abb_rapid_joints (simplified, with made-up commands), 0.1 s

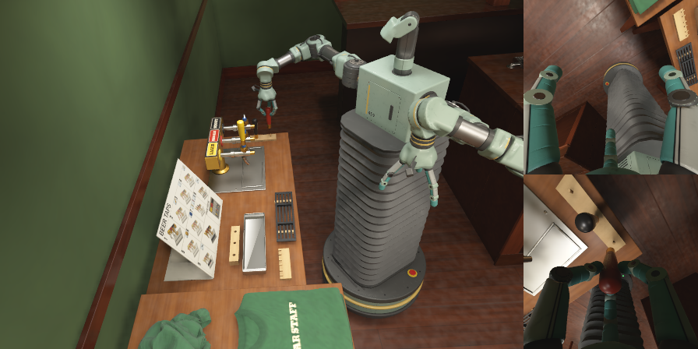R joints 93 107 -107 99 -120 91 -25, 229 -643 175, 0 -1 -100, -98 17 0, 24, tips 0 -21 146, 17 10 146, -17 9 146. L joints 128 71 -95 121 -118 141 -34, 333 357 451, 0 0 -100, 84 -54 0, 142, tips 0 82 147, 71 -41 147, -71 -41 147. Torso joints 427. Base. Camera 1059 854 1204, -34 -68 -65, -86 51 -8
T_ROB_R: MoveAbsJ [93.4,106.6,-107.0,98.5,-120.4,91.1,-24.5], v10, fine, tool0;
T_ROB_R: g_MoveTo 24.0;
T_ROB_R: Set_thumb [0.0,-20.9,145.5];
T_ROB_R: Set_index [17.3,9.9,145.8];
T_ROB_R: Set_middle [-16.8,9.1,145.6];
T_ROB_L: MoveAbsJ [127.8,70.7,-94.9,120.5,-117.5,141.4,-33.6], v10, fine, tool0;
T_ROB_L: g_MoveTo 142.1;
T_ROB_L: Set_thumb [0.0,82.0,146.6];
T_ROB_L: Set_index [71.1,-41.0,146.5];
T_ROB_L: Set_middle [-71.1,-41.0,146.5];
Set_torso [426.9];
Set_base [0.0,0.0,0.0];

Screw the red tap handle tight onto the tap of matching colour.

T_ROB_R: MoveAbsJ [91.3,103.5,-95.6,102.5,-124.1,103.8,-23.5], v500, fine, tool0;
T_ROB_R: g_MoveTo 9.0;
T_ROB_R: Set_thumb [0.0,-9.5,140.4];
T_ROB_R: Set_index [2.1,1.5,137.8];
T_ROB_R: Set_middle [-2.0,1.0,137.6];
Set_base [-0.1,0.0,0.0];
